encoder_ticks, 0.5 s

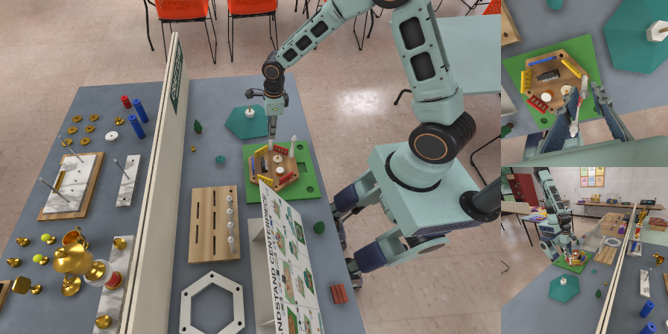R joints 57 36 18 108 -17 39 -25, 377 -319 905, 0 1 -100, -6 -100 -1, 28. Torso joints 391. Base. Camera 539 366 1659, -6 -57 -82, -99 14 -2
2700,2459,2257,3276,1856,2490,1759,28,391,0,0,2048

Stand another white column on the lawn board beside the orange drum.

2701,2398,2273,3270,1888,2553,1764,35,391,0,0,2048
